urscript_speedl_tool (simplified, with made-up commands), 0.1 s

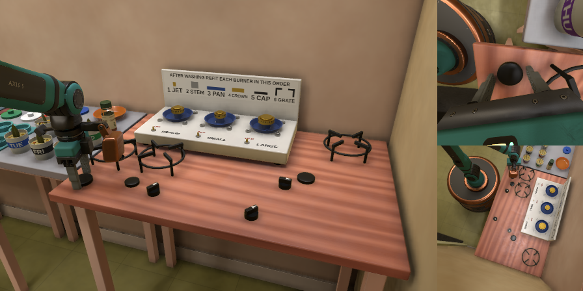R -381 507 769, 0 100 0, -1 0 100, 66. Camera 522, -1 48 88, 100 2 0

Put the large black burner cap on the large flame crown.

speedl(in_tool([0.000, 0.000, 0.000, 0.00, 0.00, 0.00]), a=5)
rq_move(101)
